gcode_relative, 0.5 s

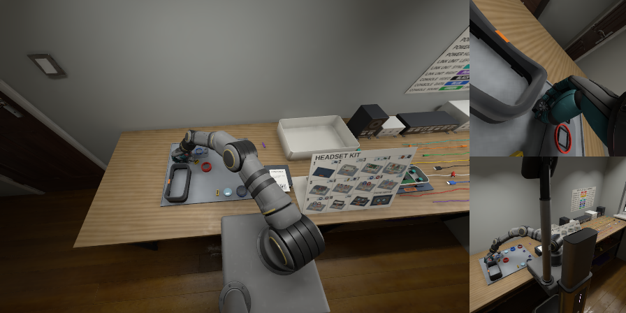R 515 398 805, 0 0 -100, 15 99 0, 23, tips 13 21 105, 18 57 105, 3 57 105. Base. Head -5 55. Camera 12 153 1537, 57 -5 -82, -9 -100 0

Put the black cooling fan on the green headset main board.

G91 G1 X0.0 Y0.1 Z-0.5 A0.0 B0.0 C0.0 S6.3
M100 (thumb) 0.7 10.7 -3.6
M100 (index) 0.2 -7.9 -2.1
M100 (middle) -0.1 -4.4 -1.3
